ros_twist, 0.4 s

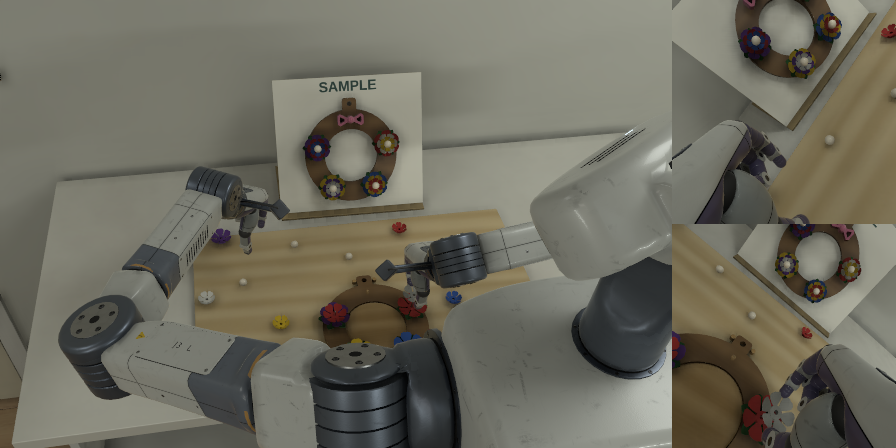R 467 32 73, 0 0 -100, 100 1 0, 20, tips 15 23 124, 15 72 125, 6 44 71, -10 41 63, -21 40 56. L 635 296 80, 0 0 -100, -90 43 0, 35, tips 15 -12 124, 15 -80 125, 6 -43 74, -9 -41 66, -21 -39 59. Base. Camera -257 317 1006, 69 -13 -71, -16 -99 3

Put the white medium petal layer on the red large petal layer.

right_twist: {linear: {x: 0.001, y: -0.002, z: 0.000}, angular: {x: 0.00, y: 0.00, z: -0.02}}
right_gripper: {position: 0.005}
right_thumb: {thumb_x: 0.000, thumb_y: 0.000, thumb_z: 0.000}
right_index: {index_x: 0.000, index_y: 0.000, index_z: 0.000}
right_middle: {middle_x: 0.000, middle_y: 0.000, middle_z: 0.000}
right_ring: {ring_x: 0.000, ring_y: 0.000, ring_z: 0.000}
right_little: {little_x: 0.000, little_y: 0.000, little_z: 0.000}
left_twist: {linear: {x: 0.131, y: 0.125, z: -0.021}, angular: {x: 0.00, y: 0.01, z: 0.04}}
left_gripper: {position: 0.035}
left_thumb: {thumb_x: 0.000, thumb_y: 0.000, thumb_z: 0.000}
left_index: {index_x: 0.000, index_y: 0.000, index_z: 0.000}
left_middle: {middle_x: 0.000, middle_y: 0.000, middle_z: 0.000}
left_ring: {ring_x: 0.000, ring_y: 0.000, ring_z: 0.000}
left_little: {little_x: 0.000, little_y: 0.000, little_z: 0.000}
cmd_vel: {linear: {x: 0.000, y: 0.000}, angular: {z: 0.000}}
